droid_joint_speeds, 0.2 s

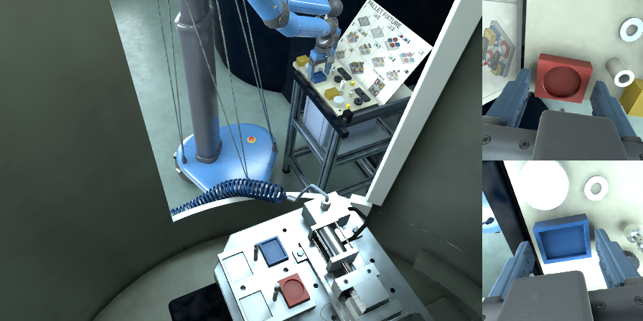R joints -51 28 40 0 -68 -78, 383 159 187, 0 0 -100, 78 63 0, 74. L joints 19 -2 82 0 -80 -70, 389 323 189, 0 0 -100, -78 -63 0, 74. Torso joints 806. Base. Camera 426 -1253 1252, -18 61 -78, 96 27 0

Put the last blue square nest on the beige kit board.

[0.11, -0.56, 1.21, 0.00, -0.65, 0.00, 0.21, -0.10, -0.13, 0.58, -0.02, -0.44, 0.06, 0.22, 0.000, 0.000, 0.000, 0.00]
